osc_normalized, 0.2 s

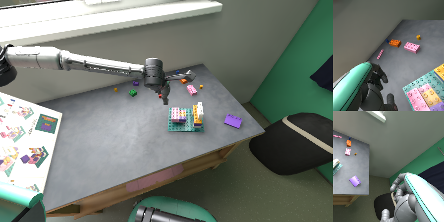R 380 -298 355, 1 0 -100, 100 0 1, 28, tips 16 17 107, 16 76 108, 7 43 74, -10 40 66, -22 40 59. L 548 114 99, -3 -5 -100, -99 -16 4, 14, tips 17 -26 106, 18 -68 108, 6 -43 74, -10 -40 66, -21 -39 59. Base. Head 12 40. Camera 175 18 506, 59 16 -79, 20 -98 -5

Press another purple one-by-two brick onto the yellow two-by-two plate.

[0.000, 0.000, 0.000, 0.000, 0.000, 0.000, 0.42, 0.000, 0.000, 0.000, 0.000, 0.000, 0.000, 0.000, 0.000, 0.000, 0.000, 0.000, 0.000, 0.000, 0.000, 0.000, 0.187, 0.260, -0.029, 0.085, 0.002, -0.058, 0.69, 0.000, 0.000, 0.000, 0.000, 0.000, 0.000, 0.000, 0.000, 0.000, 0.000, 0.000, 0.000, 0.000, 0.000, 0.000, 0.000, 0.000, 0.000, 0.000, 0.000]
